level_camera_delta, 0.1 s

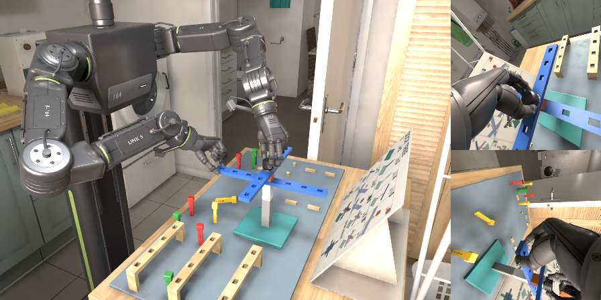R -23 468 878, 57 77 -29, 46 0 89, 13, tips 13 20 104, 13 56 105, 6 37 60, -8 34 54, -18 33 48. L 104 414 814, 0 100 2, -39 -2 92, 25, tips 13 -21 104, 20 -59 105, 5 -59 105, -8 -34 51, -18 -33 46. Base. Camera 1476, -1 43 91, 100 2 0

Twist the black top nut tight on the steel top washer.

R500500501500500500487t501515496i502486496m500500497r500500498l501500499 L501499499498563500485t501487497i499506499m500507498r500500498l500500498 B500500500
